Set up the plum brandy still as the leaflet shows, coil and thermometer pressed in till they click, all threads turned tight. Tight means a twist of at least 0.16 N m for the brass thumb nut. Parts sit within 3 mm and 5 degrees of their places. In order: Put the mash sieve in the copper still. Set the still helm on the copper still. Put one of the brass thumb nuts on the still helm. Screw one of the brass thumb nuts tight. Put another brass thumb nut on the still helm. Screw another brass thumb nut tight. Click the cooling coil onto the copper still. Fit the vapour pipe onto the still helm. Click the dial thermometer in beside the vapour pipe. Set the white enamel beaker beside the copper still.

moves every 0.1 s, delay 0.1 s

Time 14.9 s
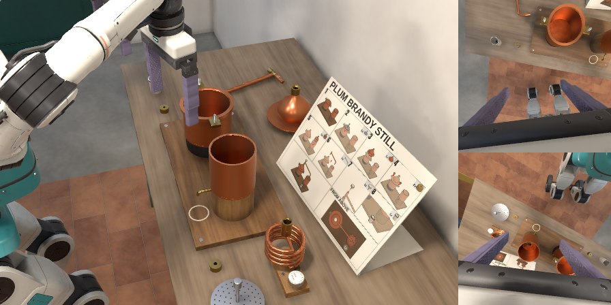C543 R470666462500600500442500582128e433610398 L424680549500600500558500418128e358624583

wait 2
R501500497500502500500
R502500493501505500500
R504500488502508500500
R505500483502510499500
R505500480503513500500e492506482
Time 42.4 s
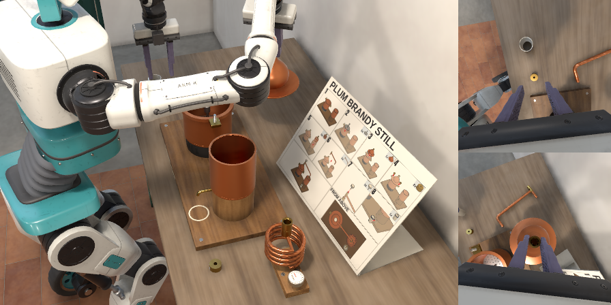C543 R524695563508594533597499478028e509657471 L445733589500600500596500527054e387638629

R459479472500484501500
R456486470500484501500
R455492468500483500500
R455496468500483500500
R456500468500484501500
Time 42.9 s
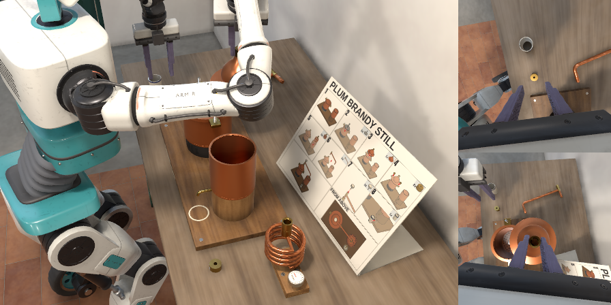C543 R500688547498594534600499508028e509657456 L445733589500600500596500527054e387638629

R458502470500485501500
R466502476500488501500
R476501483500491501500
R487500492
hold
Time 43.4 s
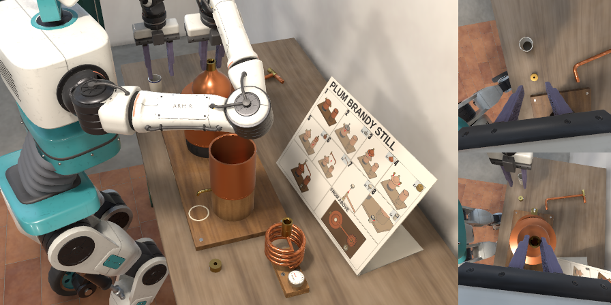C543 R485690535491594533596500527028e508659448 L445733589500600500596500527054e387638629

R499499500
hold
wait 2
R497500508500499500500
R494502517
R493505519
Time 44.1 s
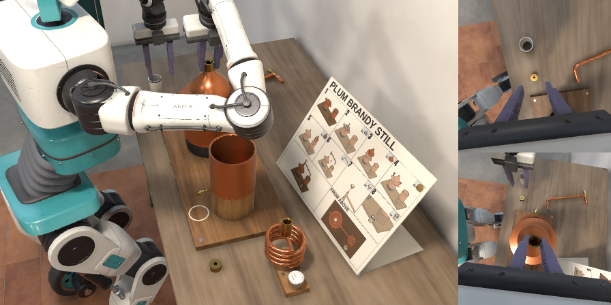C543 R484690538490594533596500528028e509659452 L445732589500600500596500527054e387638628

R494508516e501498513
R496509508
R499510502
R499510500
R500510500
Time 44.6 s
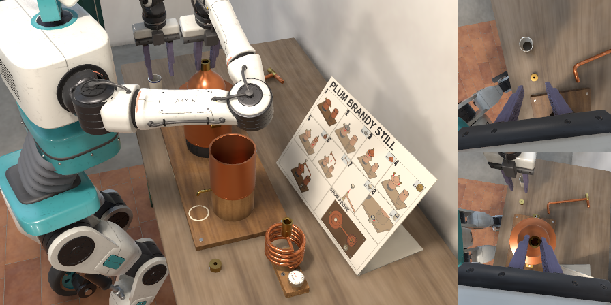C543 R482696543490594533596500528028e509661455 L445733589500600500596500527054e387638628

R500510500
R500509499
R500505499
hold
hold
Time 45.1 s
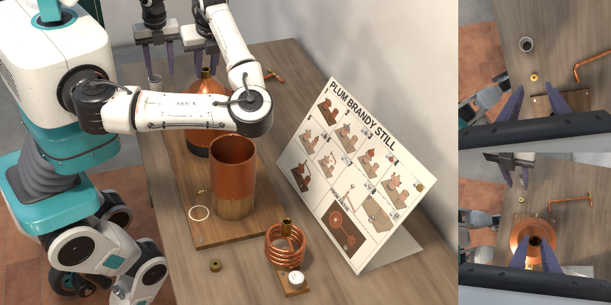C543 R482700543491594533596500528028e509663454 L445732589500600500596500527054e387638629

R500500500500500500518
hold
hold
hold
R500499500 L500501500
R500490500 L500506500500496500500
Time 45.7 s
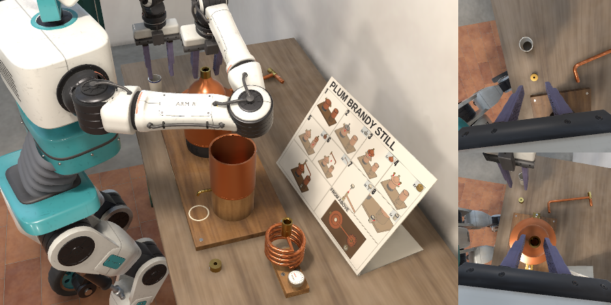C543 R482700543491594533596500528046e509663454 L445733589500600500596500527054e387638629

R501481499 L500512499500492500500
R507479496 L500518499500487500500
R515482491 L500523499500484500500
R526492484 L500525498500482500500
R533503478500500500506 L500525498500482500500
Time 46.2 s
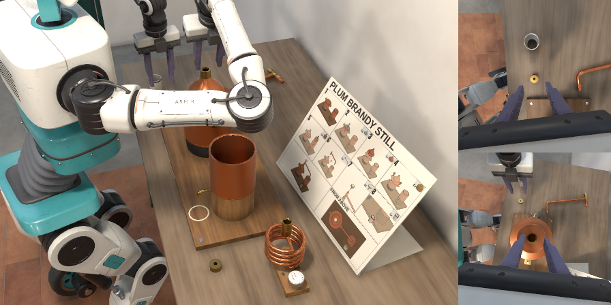C543 R487691541491594533596500528046e509660450 L445742588500600500588500547054e391642629

R538513476 L500525498500483500500
R539518479 L499524498500484499500
R533517484 L499519499500487499500
R524512490 L500514499500491500500
R513506495 L500507499500495500500
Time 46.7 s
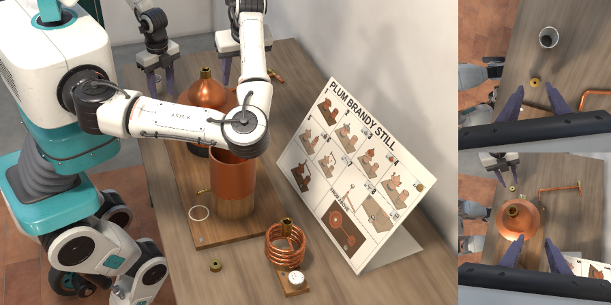C543 R505698530490594533596500528052e506665439 L444754588500600500571500570054e395648628

L500502500
hold
hold
hold
hold
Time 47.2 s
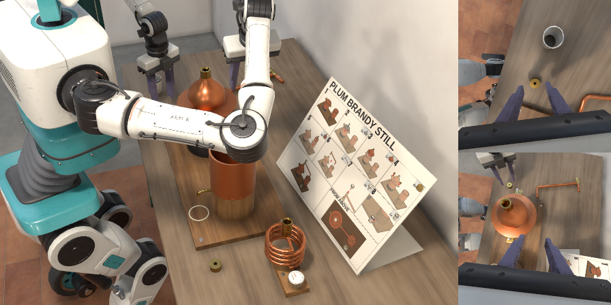C543 R508699529490594533596500528052e506665438 L444755587500600500569500572054e395648628

L500507500
L500514501
L500518501e500518504
L500517501e498522505
L500515501e501517502
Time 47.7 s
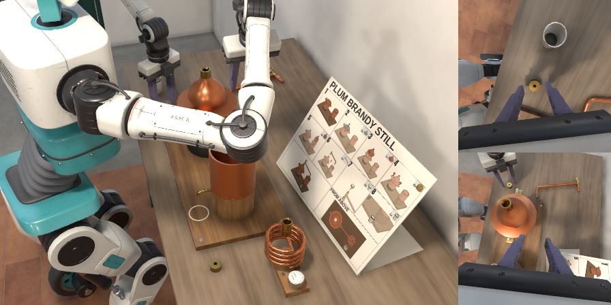C543 R508699529490594533596500528052e506666438 L444762588500600500569500572054e396655629

R500500500 L500512500
L500507499
hold
hold
L500500501500500500460
L500500501500500500460
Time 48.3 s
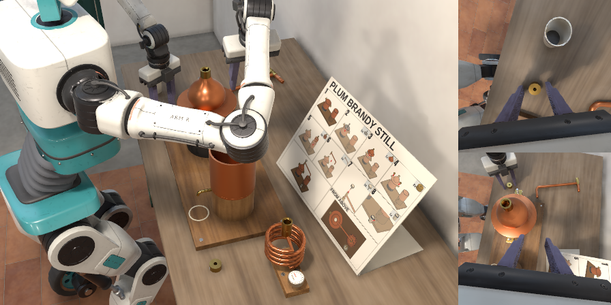C543 R508699529490594533596500528052e506665438 L444765588500600500569500572054e397658630

L500501500500500500460
hold
L500500500500500500460
L500500500500500500471
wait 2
L501490499500499500500
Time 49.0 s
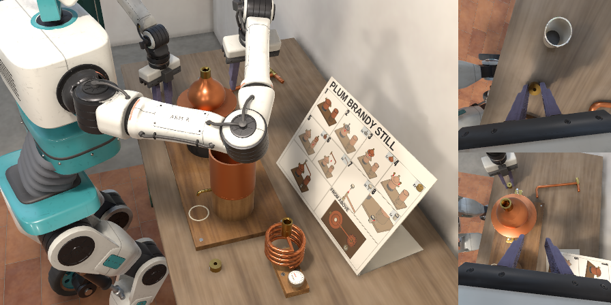C543 R508699529490594533596500528052e506665438 L444765588500600500569500572029e397658630

L502478498500497500500
L507466493500493500500
L511459487500490500500
L515455483500488500500
L517455481500487500500e511475488
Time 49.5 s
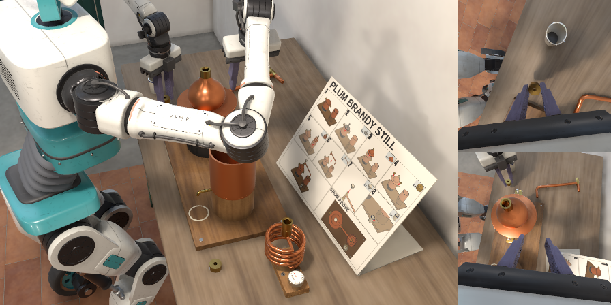C543 R508699529490594533596500528052e506665438 L448750584500600500560500580029e397649628

L519455480500487501500e514475485
L520456479500487501500e514477484
L520456479500488500500e513478483
L522457480500488500500
L524459482500487500500
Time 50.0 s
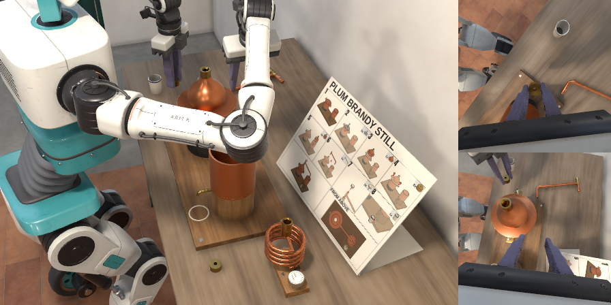C543 R508699529490594533596500528052e506665438 L459725573500600500539500592029e405636619

L526464483500488500500
L525475486500492499500
L520488490500496499500
L512496496
L504499499
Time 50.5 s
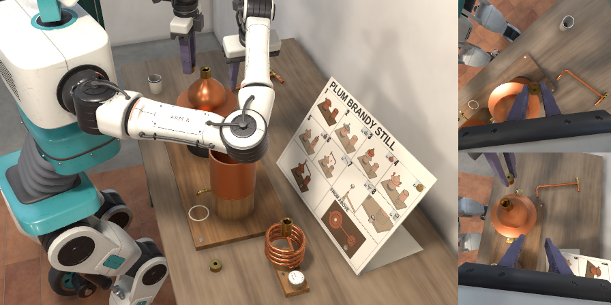C543 R508699529491594533596500528052e506665438 L471711565500600500524500597029e412632610

hold
hold
L501501500
L502502500
L503503500
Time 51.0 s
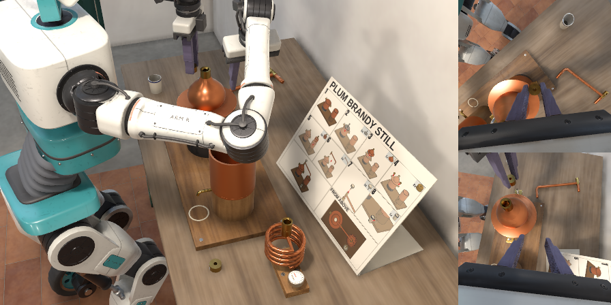C543 R508699529490594533596500528052e506665438 L472712565500600500524500597029e412632610

L504504499
L504504499
L503504499
L503503500
L504503500
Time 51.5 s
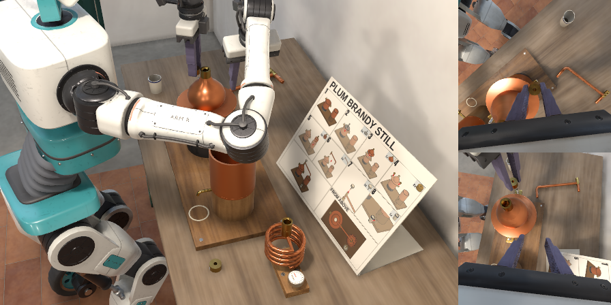C543 R508699529490594533596500528052e506665438 L473714565500600500524500597029e414634609

L504504499
L504504499
L504503499
L503503499
L502504499
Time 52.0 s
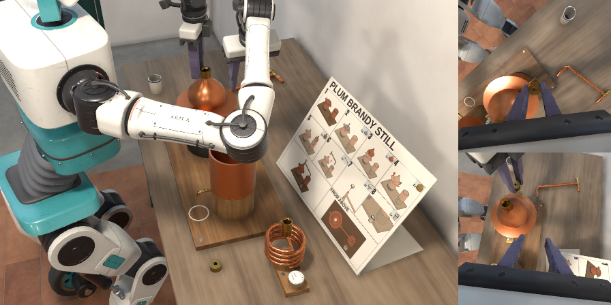C543 R508699529490594533596500528052e506665438 L476716565500600500524500597029e416635608

L501505500
L500505500
L499505500
L500505500
L500505500
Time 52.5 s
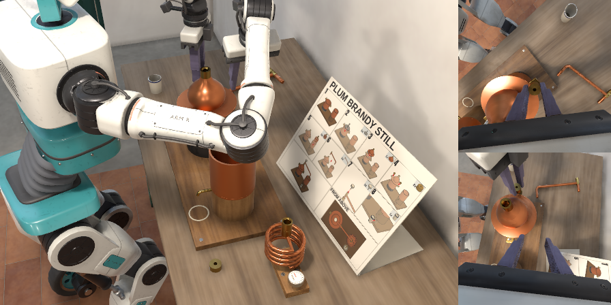C543 R508699529490594533596500528052e506665438 L476718564500600500524500597029e416636608

L500505500
L500505500
L500504500
hold
hold
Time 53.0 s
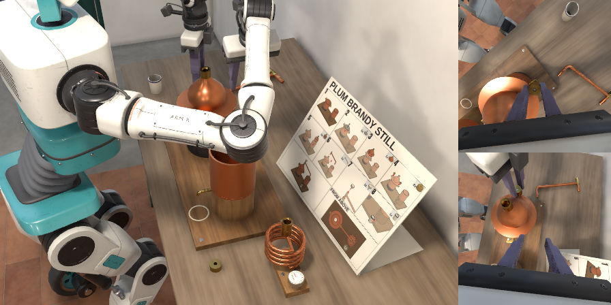C543 R508699529490594533596500528052e506665438 L476721564501600500524500597029e417637608

L500501500500521501500
L500501500500542501500e501506502
L500501500500549500500
L500501500500550500500
L500501500500550500500
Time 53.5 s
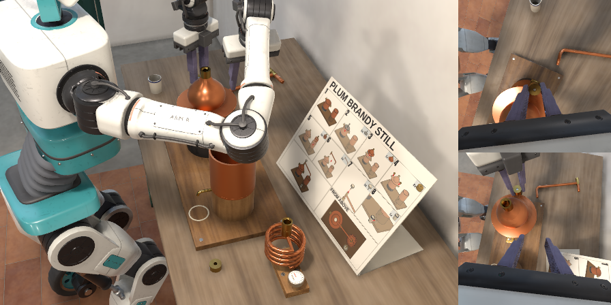C543 R508699529490594533596500528052e506666438 L476721564500600500580500560029e417641610

L500501500500550500500
L500501500500551500500
L500501500500551500500e501507502
L500501500500550500500
L500501500500550500500
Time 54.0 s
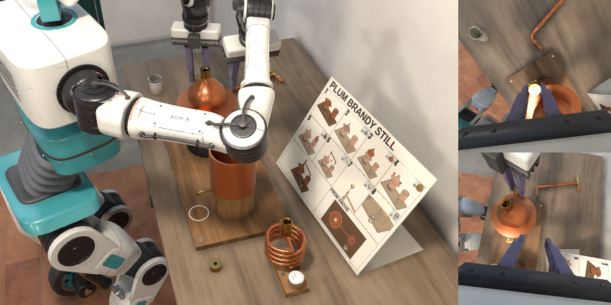C543 R508699529491594533596500528052e506665438 L476721564500600500596500470029e417645611

L500501500500550500500
L500501500500550500500
L500501500500550500500e501505501
L500501500500550500500
L500501500500550500500
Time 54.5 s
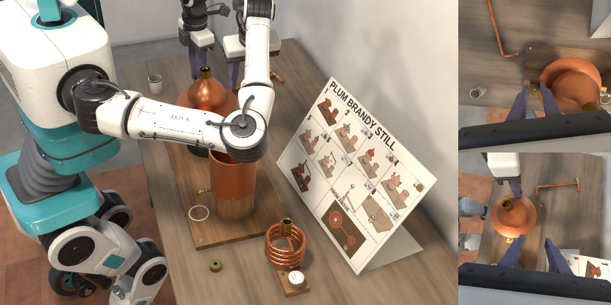C543 R508699529491594533596500528052e506665438 L476721564500600500532500405029e418649612

L500501500500549500500
L500501500500546500500
L500501500500540500510
L500501500500526500509
L500501500500512500500
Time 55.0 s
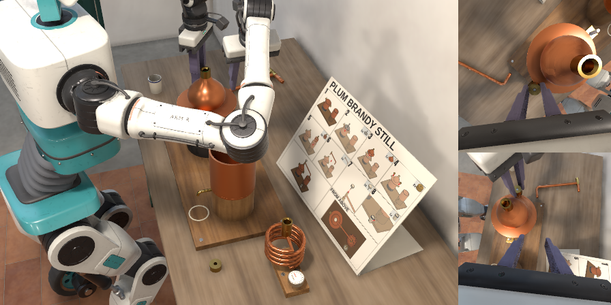C543 R508699529490594533596500528052e506665438 L476721565500600500458500409029e418652613

hold
hold
L500500500500500500500
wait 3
L500500500500477500500e500493498
L500500500500454500500
L501499500500445500500
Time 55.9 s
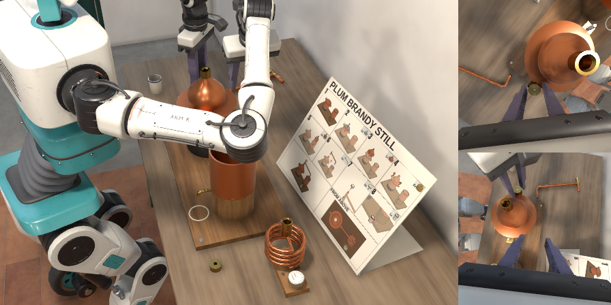C543 R508700529490594533596500528052e506666438 L476721565500600500477500403038e418650613

L500500500500445500500
L500500500500445500500
L500500500500444500500
L500500500500444500500e499491498
L500500500500445500500
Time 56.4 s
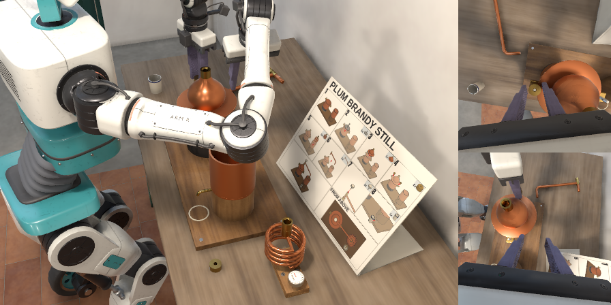C543 R508699529490594533596500528052e506665438 L476721565500600500573500432038e418647612

L500499500500445500500
L500500500499445500500
L500500500500445500500e499490497
L500500500500445500500
L500500499500445500500
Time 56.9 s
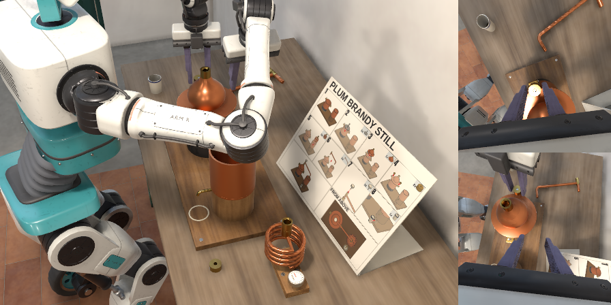C543 R508699529490594533596500528052e506665438 L476721565500600500596500528038e417642610

L500500500500445500500
L500500500500445500500
L500500500500445500500e498487495
L500500500500444500500
L500499500500444500500
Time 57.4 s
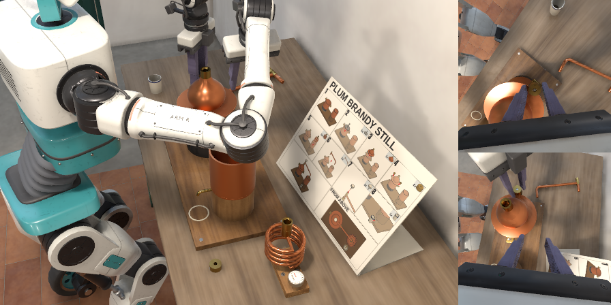C543 R508699529490594533596500528052e506666438 L476721565500600500524500597038e417637608

L500500500500445500500
L500500500501445500500
L500500500501445500500
L500500500500445500500e499486491
L500500500500445500500
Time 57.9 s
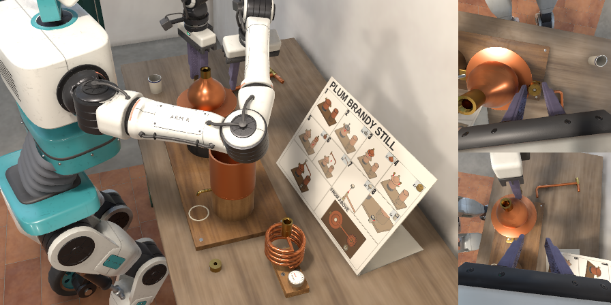C543 R508699529490594533596500528052e506665438 L476721565500600500428500570038e416630604

L500500500500445500500
L500500500500445500500
L500500500500446500500
L500500500500451500500
L500500500500459500462
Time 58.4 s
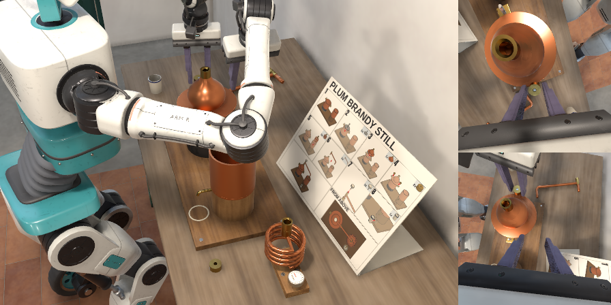C543 R508699529490594533596500528052e506665438 L476721564500600500403500475038e416623598

L500499500500475500500
L500500500500489500500
L500500500500496500500
hold
hold
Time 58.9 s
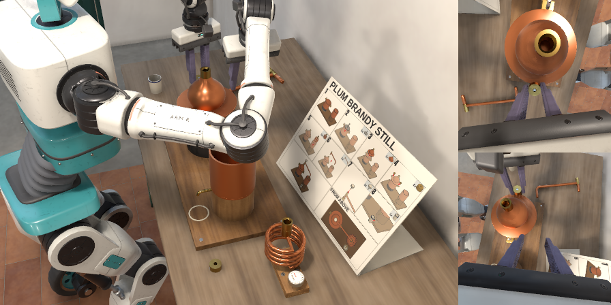C543 R508699529490594533596500528052e506665438 L476721565500600500417500445029e416622597

hold
hold
L500500500500523500500
L500500500500546500500
L500500500500555500500
L500500500500555500500
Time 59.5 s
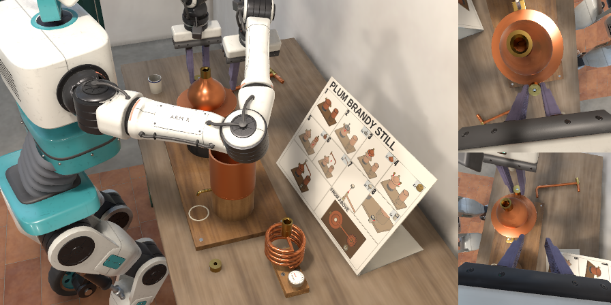C543 R508699529490594533596500528052e506665438 L476721565500600500400500496029e416626601

L500500500500555500500e501511509
L500500500500555500500
L500500500500555500500
L500500500500555500500
L500500500500556500500
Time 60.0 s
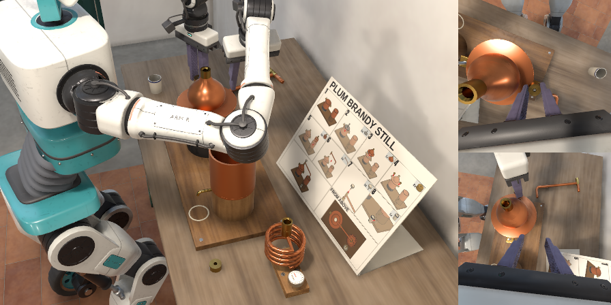C543 R508699529490594533596500528052e506665438 L476721565500600500446500584029e417633606

L500500500500556500500
L500500500500555500500
L500500500500555500500e500509505
L500500500500555500500
L500500500500555500500
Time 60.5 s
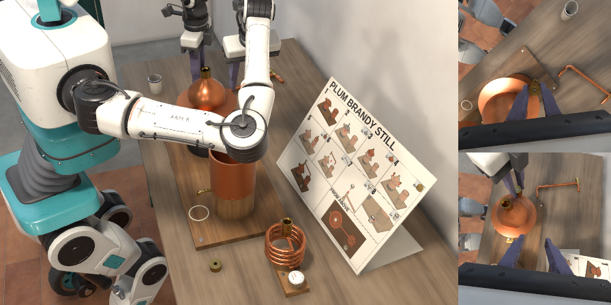C543 R508699529490594533596500528052e506665438 L476721565500600500546500589029e417639609

L500500500500555500500
L500500500500555500500
L500500500500556500500e500507503
L500500500500556500500
L500500500500555500500
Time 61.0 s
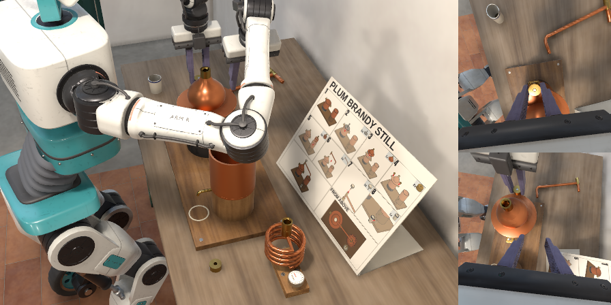C543 R508699529490594533596500528052e506665438 L476721565500600500600500505029e417644611

L500500500500555500500
L500500500500555500500
L500500500500555500500e501505501
L500500500500556500500
L500500500500556500500
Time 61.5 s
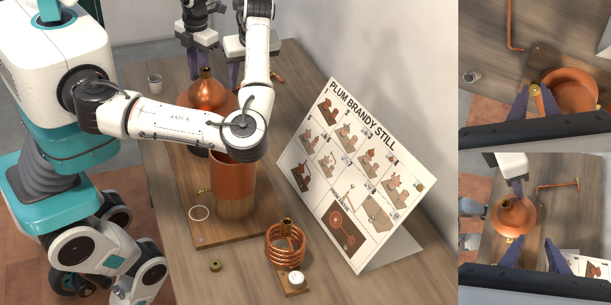C543 R508699529490594533596500528052e506665438 L476721565500600500555500416029e418648612

L500500500500555500500
L500500500500554500500
L500500500500549500500
L500500500500541500510
L500500500500526500509
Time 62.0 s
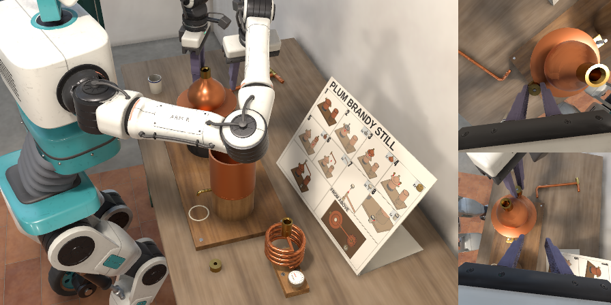C543 R508699529490594533596500528052e506665438 L476721565500600500465500406029e418652613

L500500500500512500500
hold
hold
hold
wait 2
L500500500500477500500e499493499
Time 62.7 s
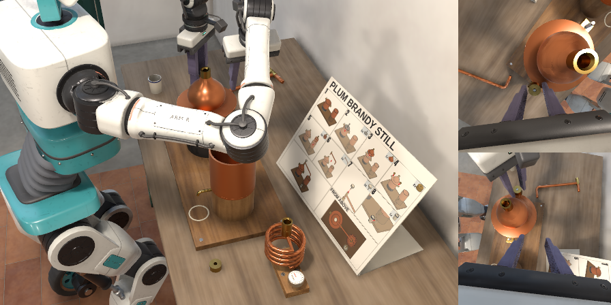C543 R508699529490594533596500528052e506665438 L476721565500600500455500410038e418653613

L500500500500454500500
L500499500500445500500
L500500500500445500500
L500500500500445500500
L500499500500445500500
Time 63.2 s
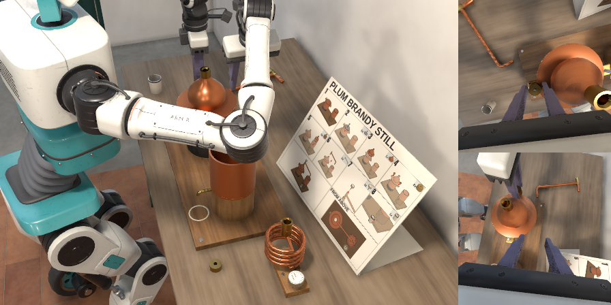C543 R508699529490594533596500528052e506666438 L476721565500600500538500408038e418649612

L500500500500445500500e499491498
L500500500500445500500
L500500500500444500500
L500500500499444500500
L500500500500445500500
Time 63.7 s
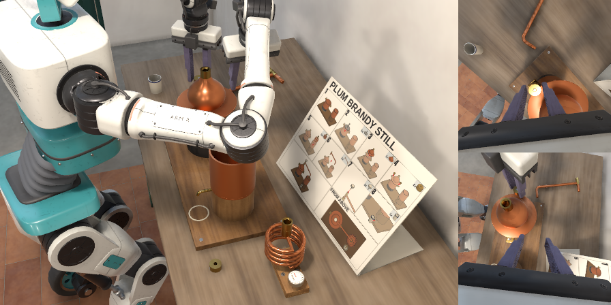C543 R508699529490594533596500528052e506666438 L476721564500600500599500487038e418645611

L500500500500445500500e499489497
L500500499500445500500
L500500500500445500500
L500500500500445500500
L500500500500445500500
